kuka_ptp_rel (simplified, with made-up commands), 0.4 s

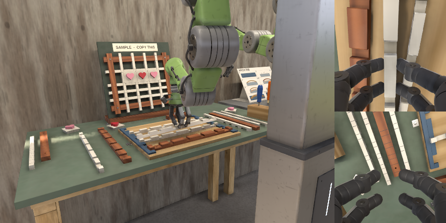R joints 15 10 81 23 117 151 29, 555 -324 1104, 0 0 -100, 29 96 0, 23, tips 18 -20 146, 18 19 147, -18 19 147, -18 -19 147. L joints -19 -18 49 76 121 150 -38, 400 72 914, -12 -1 -99, 99 6 -12, 10, tips 19 13 146, 18 -13 146, -18 -13 146, -18 13 146. Torso joints 807. Base. Camera -398 591 1210, 85 -48 -24, -50 -87 -3

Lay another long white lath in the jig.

R: GRIP(22.9)
L: PTP_REL {A1 -4.37, A2 0.96, A3 -3.46, A4 1.21, A5 2.40, A6 -2.51, A7 3.83}
L: GRIP(0.0)
